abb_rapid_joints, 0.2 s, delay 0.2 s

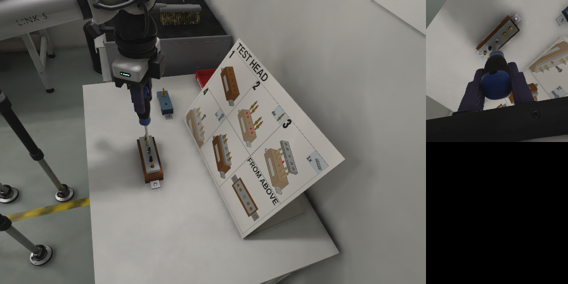R joints 75 112 -77 100 114 -97 44, 687 -163 230, 1 -1 -100, 24 97 -1, 31. Torso joints 617. Camera 764 -583 617, 13 63 -77, 99 -5 13
MoveAbsJ [74.7,112.4,-77.3,100.3,113.7,-97.3,43.6], vmax, fine, tool0;
g_MoveTo 30.9;
Set_torso [616.7];

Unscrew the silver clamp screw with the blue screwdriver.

MoveAbsJ [74.5,113.0,-77.8,100.1,114.3,-97.0,99.0], vmax, fine, tool0;
g_MoveTo 21.8;
